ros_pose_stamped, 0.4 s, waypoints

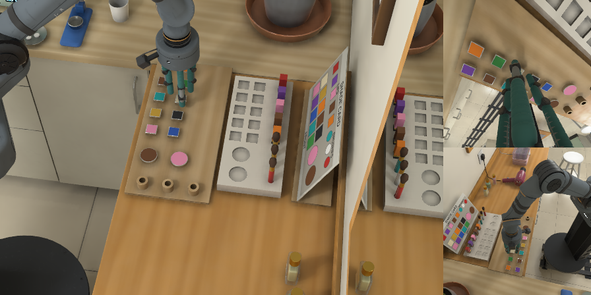R 571 107 44, 1 0 -100, 72 -69 1, 42. Base. Camera 237 -1028 1477, 21 54 -82, 94 -35 1
pose: {position: {x: 0.5713, y: 0.1066, z: 0.0445}, orientation: {x: 0.919, y: 0.393, z: 0.006, w: 0.001}}
gripper: {position: 0.0423}
base: {forward: 0.0000, left: 0.0000, turn_left: 0.000}

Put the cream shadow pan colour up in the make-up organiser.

pose: {position: {x: 0.5730, y: 0.1071, z: 0.0323}, orientation: {x: 0.919, y: 0.394, z: 0.006, w: 0.001}}
base: {forward: -0.0001, left: 0.0000, turn_left: -0.001}
